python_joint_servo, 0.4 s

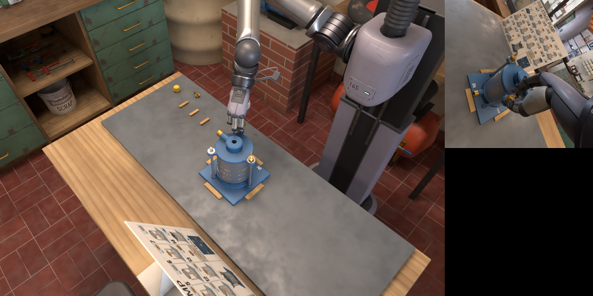R joints 150 62 32 121 -83 -43 22, 467 -165 1037, -1 -1 -100, 88 48 -1, 18, tips 13 25 104, 20 54 105, 6 57 106, -8 34 56. Torso joints 782. Base. Camera 937 292 1755, -41 -47 -78, -73 68 -3
arm.servo_j([2.626, 1.074, 0.564, 2.116, -1.442, -0.750, 0.387])
arm.gripper.move(0.018)
arm.move_thumb(0.013, 0.025, 0.104)
arm.move_index(0.020, 0.054, 0.105)
arm.move_middle(0.006, 0.057, 0.106)
arm.move_ring(-0.008, 0.034, 0.056)
torso.move(0.782)
base.move(0.000, 0.000, 0.000)

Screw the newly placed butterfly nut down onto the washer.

arm.servo_j([2.570, 0.760, 0.652, 2.182, -1.751, -1.188, 1.777])
arm.gripper.move(0.016)
arm.move_middle(0.005, 0.052, 0.105)
